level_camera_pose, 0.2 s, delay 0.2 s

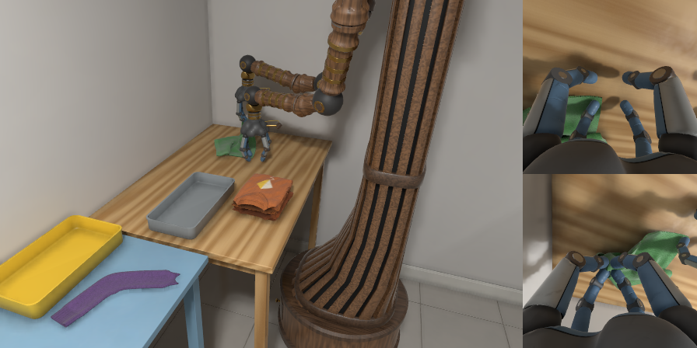R -58 665 1843, 0 100 0, -71 0 -70, 12, tips 0 -16 176, 15 0 175, 0 16 174, -14 0 175. L -11 754 1604, 6 100 -7, 64 -9 -76, 69, tips 0 44 179, 44 0 179, 0 -45 179, -44 0 179. Base. Camera 1580, 1 47 88, 100 -2 0
R486666711500600500429500430012t500500500i500500500m500500500r500500500 L497688651506600493564491424069t500500500i500500500m500500500r500500500 B500500500

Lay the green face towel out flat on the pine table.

R485666711500600500429500430000t500506497i489499494m500492495r510500495 L497685652504600495562493422066t500498500i498500500m500503499r502500500
